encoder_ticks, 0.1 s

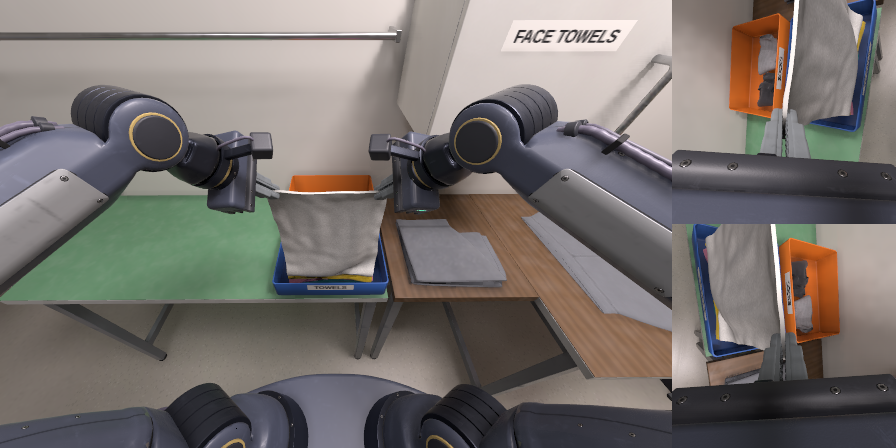R joints -27 -7 10 97 -19 62 -61, 397 -86 363, 56 33 -76, 80 1 60, 3. L joints -31 -11 2 97 -17 63 -66, 396 123 365, 57 -32 -76, -80 -1 -60, 3. Torso joints 387. Base. Head 0 45. Camera 52 0 623, 71 0 -71, 0 -100 0
1737,1965,2159,3148,1835,2753,1354,3,1698,1927,2068,3153,1852,2767,1296,3,387,0,0,2048,2049,2561

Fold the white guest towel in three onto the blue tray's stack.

1746,1981,2145,3160,1844,2728,1341,0,1705,1944,2051,3164,1862,2743,1281,5,387,0,0,2048,2049,2561
